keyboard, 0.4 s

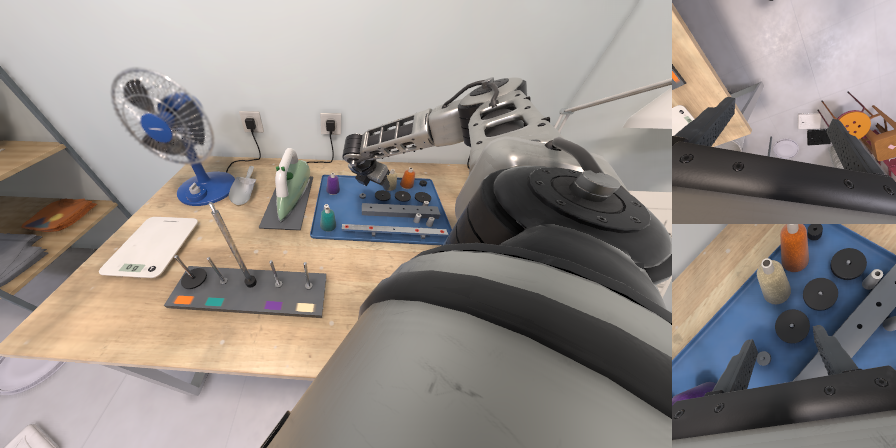R 136 432 628, 41 79 46, 75 -1 -66, 67. L -510 124 -139, 0 100 0, -63 0 -78, 110. Base. Head -51 45. Camera 520, 0 71 71, 100 0 0

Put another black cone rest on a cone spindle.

R> d28 f36 w15 i1 e2
